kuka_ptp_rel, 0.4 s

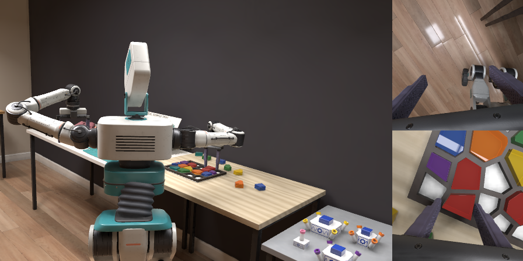R joints 79 69 -76 83 -94 93 51, 475 -470 34, 0 0 -100, 61 80 0, 67. L joints 143 72 -111 121 -61 107 -115, 320 320 227, 0 0 -100, 24 -97 0, 128. Torso joints 277. Base. Camera -1549 9 656, 97 -18 -19, -17 -98 5

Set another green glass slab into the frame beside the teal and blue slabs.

R: PTP_REL {A1 2.84, A2 -0.48, A3 1.37, A4 -3.27, A5 0.03, A6 3.83, A7 -7.16}
L: PTP_REL {A1 -0.02, A2 -0.08, A3 0.00, A4 -0.03, A5 0.02, A6 -0.02, A7 0.02}
